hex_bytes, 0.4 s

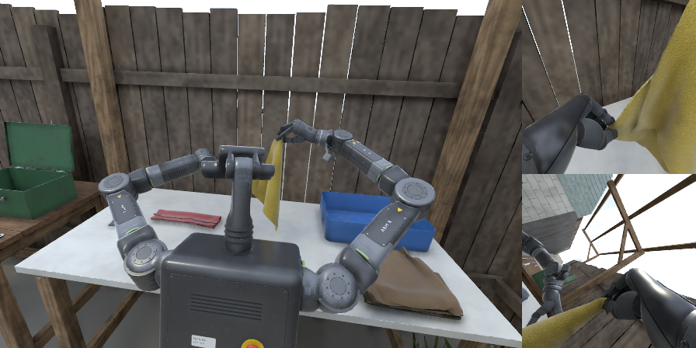R 83 193 913, -74 44 50, -58 -79 -17, 0, tips 16 44 124, 23 54 127, 2 48 124, -13 47 122, -27 49 109. L -43 399 966, 63 78 -3, -29 20 -93, 0, tips 17 -39 125, 24 -51 126, 2 -47 126, -13 -47 121, -28 -49 109. Base. Camera 641, 1 35 94, 100 -4 0

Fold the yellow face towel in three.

6E873B8127E368094AFFF8008008008008008008008008008008008008008008007B872C75E8AC6AD8BEFFF800800800800800800800800800800800800800800800800800800
